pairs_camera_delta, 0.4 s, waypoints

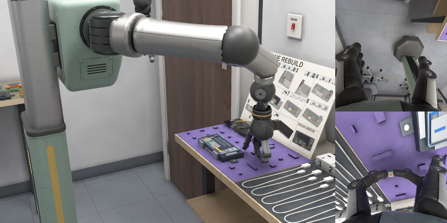R 300 155 1345, 5 94 35, -13 -34 93, 10, tips 0 -16 128, 23 92 138, 0 12 130, -23 90 139. L -95 -243 1799, 4 94 34, 40 29 -87, 126, tips 0 76 145, 23 -74 147, 0 -74 147, -23 -74 147. Base. Camera 632, -4 -94 -34

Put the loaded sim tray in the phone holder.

R: position x=-2 y=-6 z=+0 rotation rx=-0.1 ry=-0.3 rz=+0.0 grip=-10 thumb thumb_x=+0 thumb_y=+3 thumb_z=-1 index index_x=+0 index_y=+1 index_z=-1 middle middle_x=+0 middle_y=-4 middle_z=-2 ring ring_x=+0 ring_y=+2 ring_z=-2 | L: position x=+0 y=+0 z=+0 | base forward=+0 left=+0 turn_left=+0.0
